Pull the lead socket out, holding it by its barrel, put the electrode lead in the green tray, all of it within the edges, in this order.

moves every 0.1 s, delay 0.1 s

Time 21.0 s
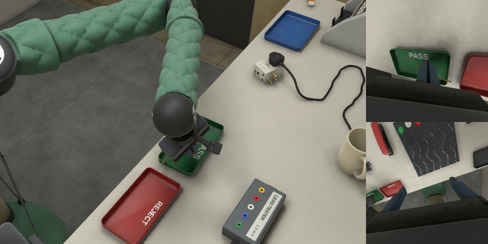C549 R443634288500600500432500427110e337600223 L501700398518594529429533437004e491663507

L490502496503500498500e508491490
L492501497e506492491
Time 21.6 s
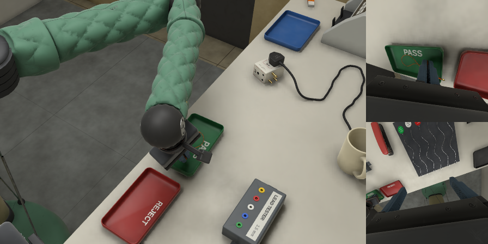C549 R443634288500600500432500427110e337600223 L498701397520592533430537439004e493659504

hold
hold
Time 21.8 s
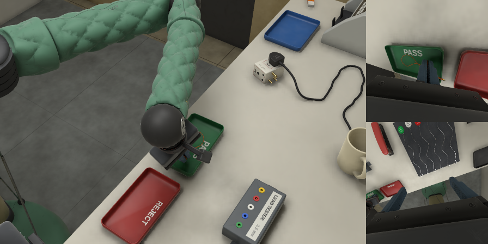C549 R443634288500600500432500427110e337600223 L498701397520592533430537439004e493659504

hold
hold
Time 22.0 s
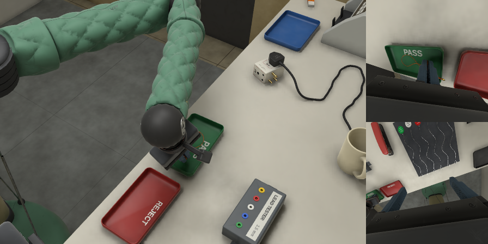C549 R443634288500600500432500427110e337600223 L498701397520592533430537439004e493659504

hold
hold
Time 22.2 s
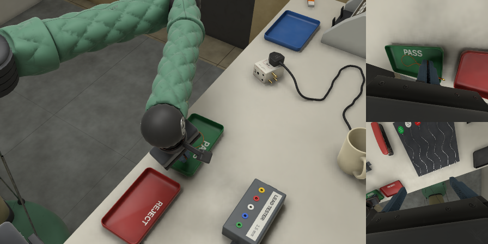C549 R443634288500600500432500427110e337600223 L498701397520592533430537439004e493659504

hold
hold
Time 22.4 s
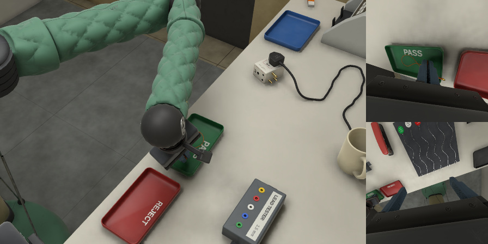C549 R443634288500600500432500427110e337600223 L498701397520592533430537439004e493659504

hold
hold
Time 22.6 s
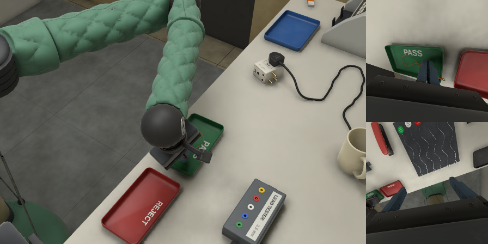C549 R443634288500600500432500427110e337600223 L498701397520592533430537439004e493659504

hold
hold
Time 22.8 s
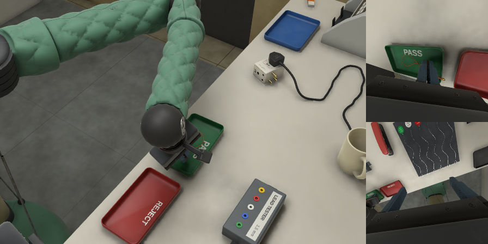C549 R443634288500600500432500427110e337600223 L498701397520592533430537439004e493659504

hold
hold
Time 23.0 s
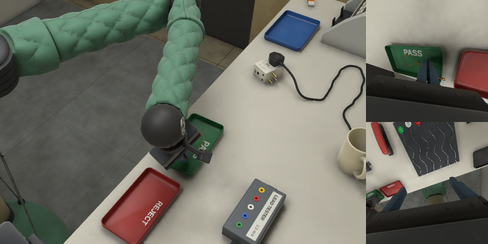C549 R443634288500600500432500427110e337600223 L498701397520592533430537439004e493659504

hold
hold
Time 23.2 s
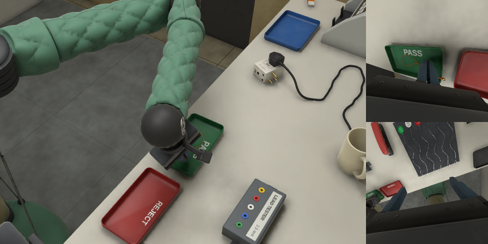C549 R443634288500600500432500427110e337600223 L498701397520592533430537439004e493659504

hold
hold
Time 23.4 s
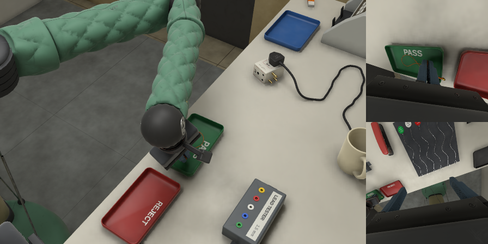C549 R443634288500600500432500427110e337600223 L498701397520592533430537439004e493659504

hold
hold
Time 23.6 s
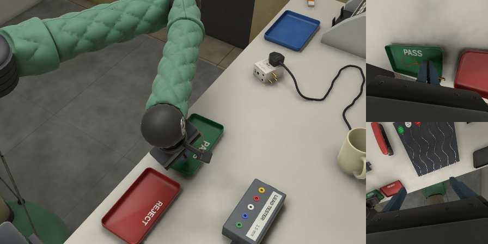C549 R443634288500600500432500427110e337600223 L498701397520592533430537439004e493659504

hold
hold
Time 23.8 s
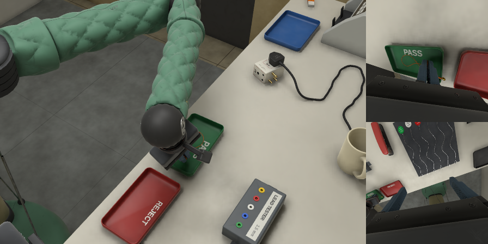C549 R443634288500600500432500427110e337600223 L498701397520592533430537439004e493659504

hold
hold
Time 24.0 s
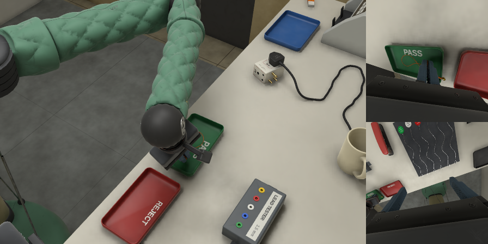C549 R443634288500600500432500427110e337600223 L498701397520592533430537439004e493659504

L500493504499500500500
L503487509497500501500
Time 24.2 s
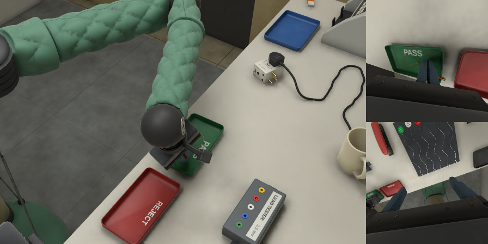C549 R443634288500600500432500427110e337600223 L498701397520592533430537439004e493659504

L507477517494500503500
L511470524492500505500
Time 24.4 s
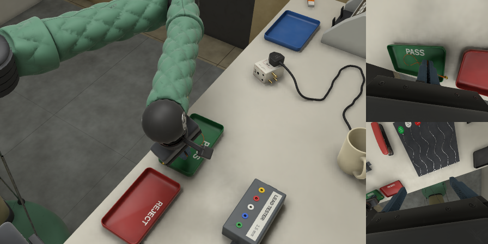C549 R443634288500600500432500427110e337600223 L499698399518593531429534438004e489656510

L513465529490500506500
L515465532489500507500
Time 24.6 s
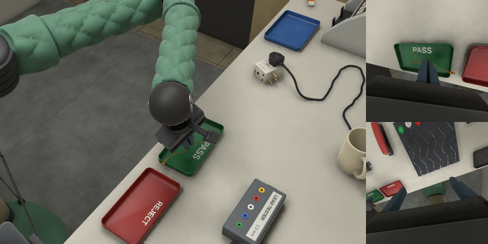C549 R443634288500600500432500427110e337600223 L501693403516595526429529436004e486654514

R499499500 L515466534489500507500
L515468535489500507500
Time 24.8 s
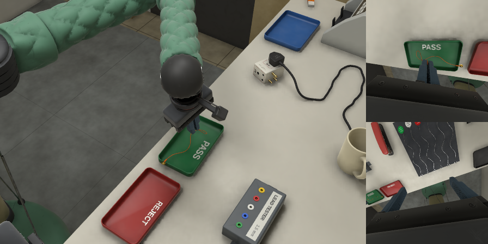C549 R443634288500600500432500427110e337600223 L504686410511598518427520435004e478651523

L515471537490500506500e466494531
L515474538491500505500
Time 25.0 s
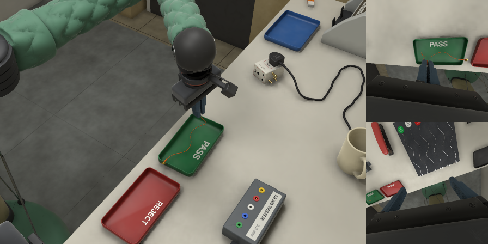C549 R443634288500600500432500427110e337600223 L507680417506599510426511433004e470648531

L514478536494500503500
L511481532497500502500
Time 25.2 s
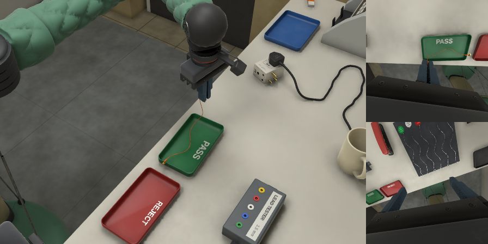C549 R443634288500600500432500427110e337600223 L511674425502600503426504433004e462647537

R498499499 L509484527499500501500
L508486524
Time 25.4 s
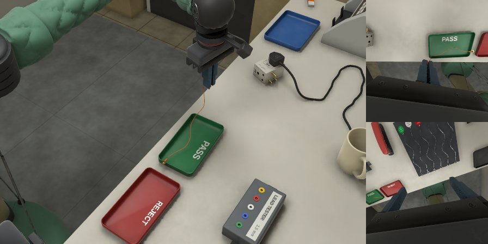C549 R443634288500600500432500427110e337600223 L513671432500600501426501433004e457646540

L507489520
L505492516
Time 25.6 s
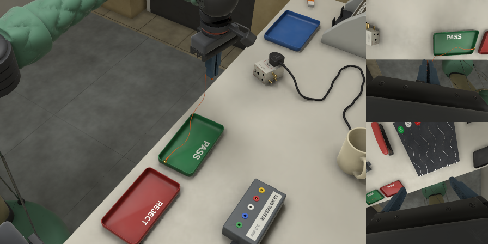C549 R443634288500600500432500427110e337600223 L516668438500600500426500433004e453646543

L503494511
L501495507e501503500
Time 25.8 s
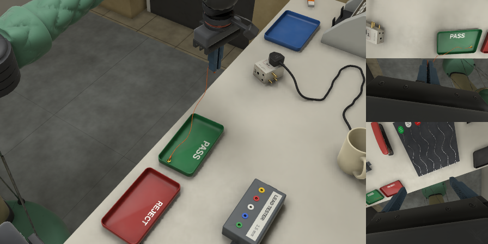C549 R443634288500600500432500427110e337600223 L517667441500600500426500433004e452645544

hold
hold
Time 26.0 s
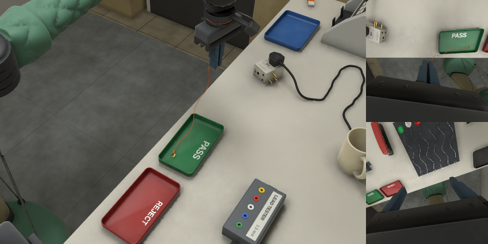C549 R443634288500600500432500427110e337600223 L517666442500600500426500433004e452646544

hold
L499498500
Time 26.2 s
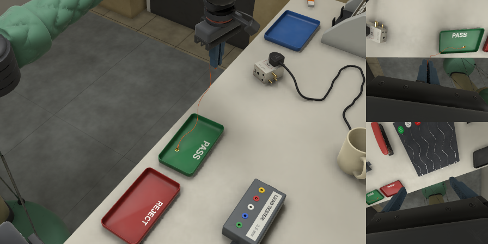C549 R443634288500600500432500427110e337600223 L517666443500600500426500433004e452646544

L499499500
L498505502500503500500
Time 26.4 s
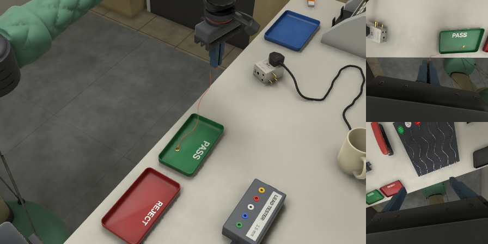C549 R443634288500600500432500427110e337600223 L517666443500600500426500433004e452646544

L498513504500505500500
L499524503500506500500
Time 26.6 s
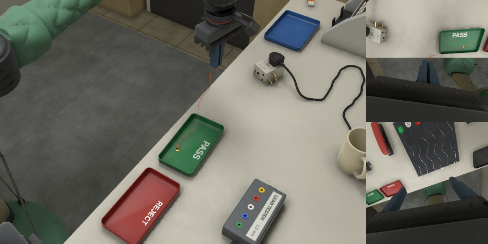C549 R443634288500600500432500427110e337600223 L517667443500600500425500434004e451646545

L501532497499507500500
R499499500 L505526479499507499500
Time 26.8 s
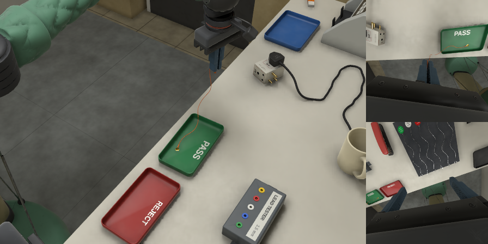C549 R443634288500600500432500427110e337600223 L517672444500600500422500437004e449645546

L508516463500507499500
L509509452501507499500
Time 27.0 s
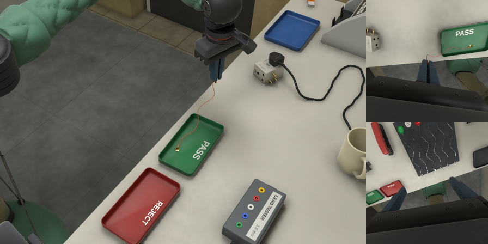C549 R443634288500600500432500427110e337600223 L518678441500600500419500441004e451645545

L506507451501507499500
L500512453502507498500
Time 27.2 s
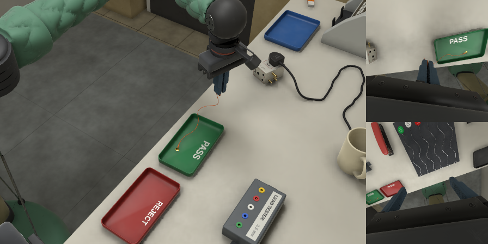C549 R443634288500600500432500427110e337600223 L521681431500600500416500445004e459646539

L493518458504507497500
L485525463507507496500
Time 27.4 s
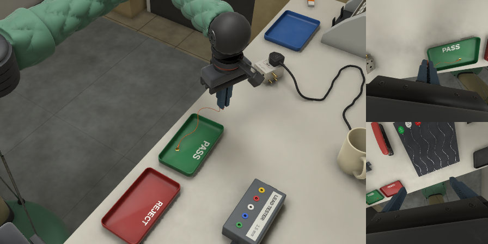C549 R443634288499600500432500427110e337600223 L522683421501600502414502450004e467648533

L478529468509507495500
L472524472510507495500
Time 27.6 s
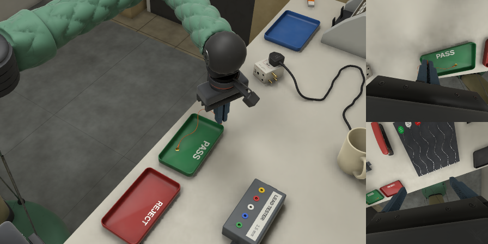C549 R443634288500600500432500427110e337600223 L519689413504600506411507454004e474650527

L469515475511507495500
L468511476511506495500
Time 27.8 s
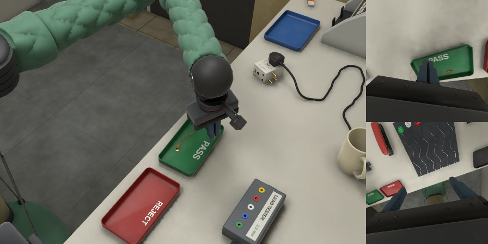C549 R443634288500600500432500427110e337600223 L512695406509598515409515461004e482653518

L471510479511506495500
L475508483510507496500e525510466
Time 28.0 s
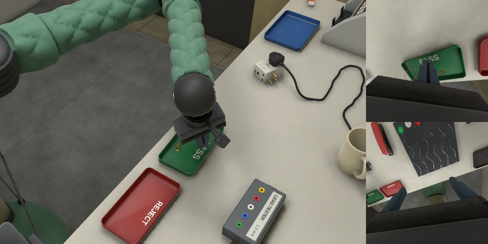C549 R443634288500600500432500427110e337600223 L507697402513597521408520465004e485655515

L480506486509507497500
L486503491507506499500
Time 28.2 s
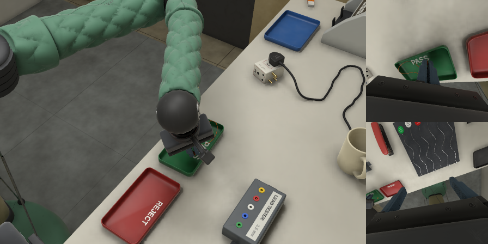C549 R443634288500600500432500427110e337600223 L502700398517595528407525472004e490657508

L490502494505506500500
L495500497
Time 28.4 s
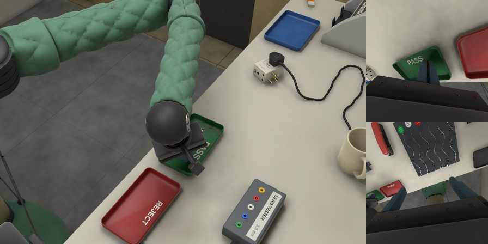C549 R443634288500600500432500427110e337600223 L499701396520593532407527477004e493658504

L497498499501501500500
L499498500
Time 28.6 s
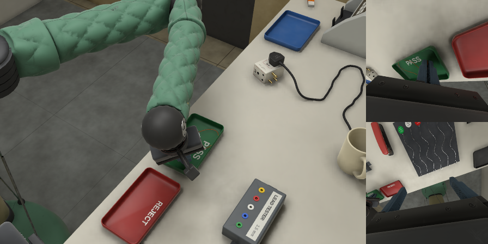C549 R443634288500600500432500427110e337600223 L498701395520592533406528481004e494659502

hold
hold
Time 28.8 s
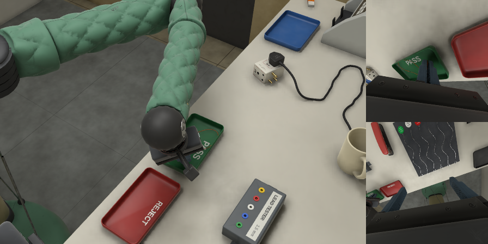C549 R443634288500600500432500427110e337600223 L498701395520592533406528481004e494659502

hold
L498498500500500500514
hold
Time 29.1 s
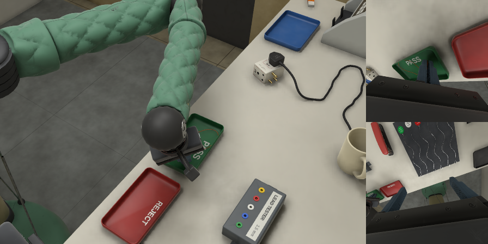C549 R443634288500600500432500427110e337600223 L498701395520592533406528481004e494659502

hold
hold
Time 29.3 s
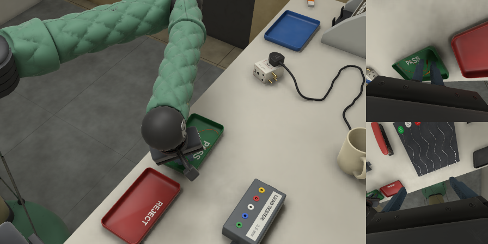C549 R443634288500600500432500427110e337600223 L498701395520592533406527481018e494659502

L499496499
L498492497e504496495
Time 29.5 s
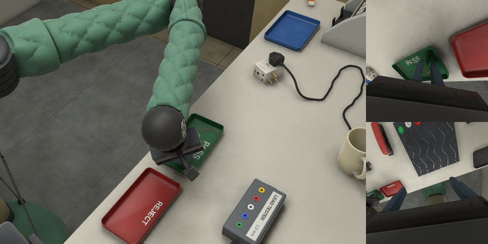C549 R443634288500600500432500427110e337600223 L498701395520592533406527481018e494659502

L496486496e505490493
L495482494e507485491
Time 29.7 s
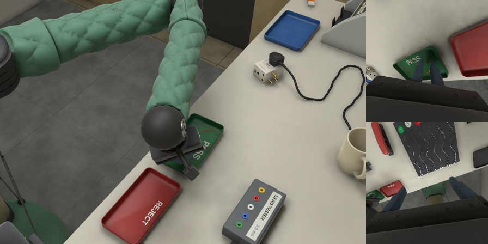C549 R443634288500600500432500427110e337600223 L498699394520592533406527481018e495656501

Re505503501 L494479493e507482489
Re505503501 L495478493500500500532e506481490
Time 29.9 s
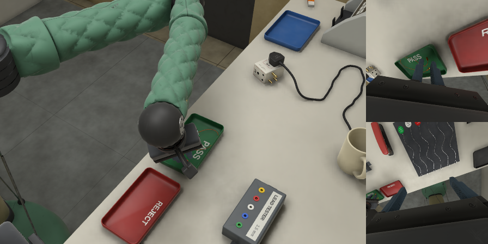C549 R443634288500600500432500427110e337600223 L497695393520592533406527481018e496653499

L495475494e505480490
L496474495e504478490
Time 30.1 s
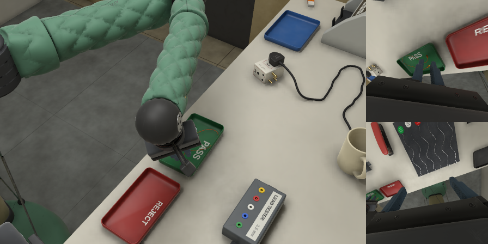C549 R443634288500600500432500427110e337600223 L496690391520592533406527481030e497648498

L495474495e503476492
L496474495e502476493
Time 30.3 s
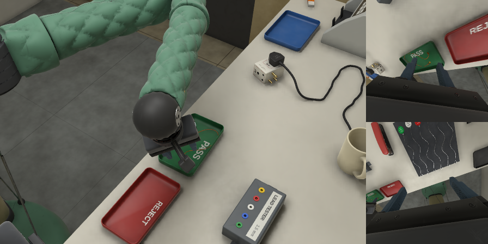C549 R443634288500600500432500427110e337600223 L495685390520592533406527481050e497643497

L497469496e501474493
L497468498e500474494
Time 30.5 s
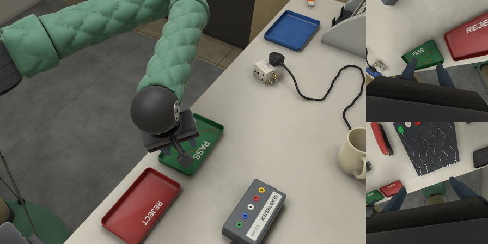C549 R443634288500600500432500427110e337600223 L495681390520592533406527481050e497641496

L497469499e499475496
L498473500e498478495
